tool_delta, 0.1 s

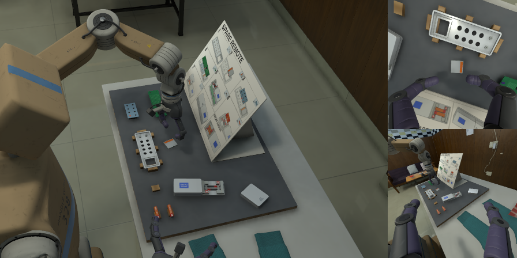R 29 945 557, 24 31 92, 92 21 -31, 126, tips 0 -74 146, 0 74 147. L -12 1124 1043, 3 100 -8, -59 8 80, 48, tips 0 33 130, 0 -32 131. Base. Camera 2006, 4 73 69, 100 -5 0

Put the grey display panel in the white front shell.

R500500500 L500508519491498508501t500500500i500500500 B500500500
